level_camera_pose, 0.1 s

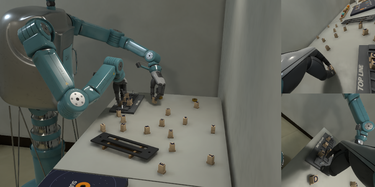R -98 493 1365, 1 100 1, 31 -1 95, 19, tips 15 24 124, 15 71 126, 6 44 70. L 73 522 1468, -21 97 -15, -59 0 81, 5, tips 15 -31 124, 16 -59 125, 6 -44 72. Base. Camera 564, 0 32 95, 100 0 0
R475623591501600501531499595019t500500500i500500500m500500500 L518631617479597485441500581005t500500500i500500500m500500500 B500500500

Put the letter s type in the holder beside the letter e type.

R477623578501600501536499593019t500499500m500500501 L514624618479596481435501576000t501487496i502512496m500500497
